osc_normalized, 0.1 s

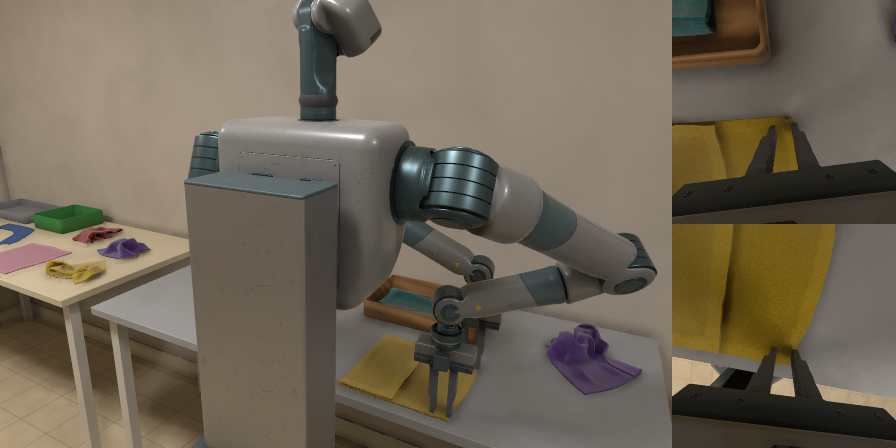R 286 -192 816, 0 0 -100, 4 -100 0, 26. L 513 -206 816, 0 0 -100, 4 -100 0, 27. Base. Camera -666 -417 1532, 85 45 -28, 47 -88 1

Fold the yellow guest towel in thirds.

[0.000, 0.007, -0.001, 0.010, 0.009, 0.000, 0.63, 0.005, 0.002, 0.001, 0.000, 0.000, 0.000, 0.64, 0.000, 0.000, 0.000]
